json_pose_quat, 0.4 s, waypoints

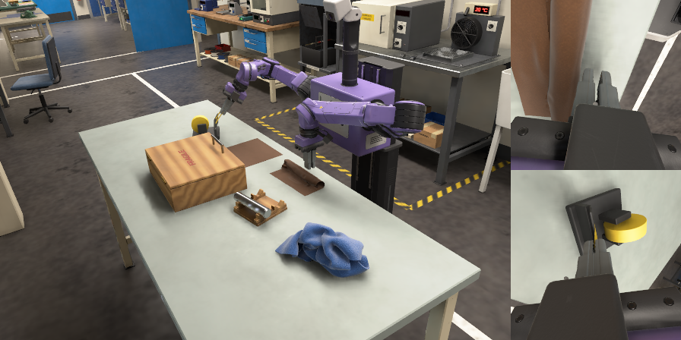R 473 -342 1003, 56 -23 -79, 73 -31 61, 1. L 362 165 918, -1 0 -100, -100 -3 1, 8. Base. Camera 1118 1264 1644, -38 -79 -48, -88 47 -8
{"right": {"position": [0.473, -0.342, 1.003], "rotation": [0.266, 0.789, 0.524, 0.179], "gripper": 0.001}, "left": {"position": [0.362, 0.165, 0.918], "rotation": [0.002, 0.719, -0.695, -0.003], "gripper": 0.008}, "base": [0.000, 0.000, 0.000]}

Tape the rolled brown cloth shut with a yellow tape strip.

{"right": {"position": [0.473, -0.341, 1.002], "gripper": 0.000}, "left": {"position": [0.370, 0.166, 0.915], "gripper": 0.009}}
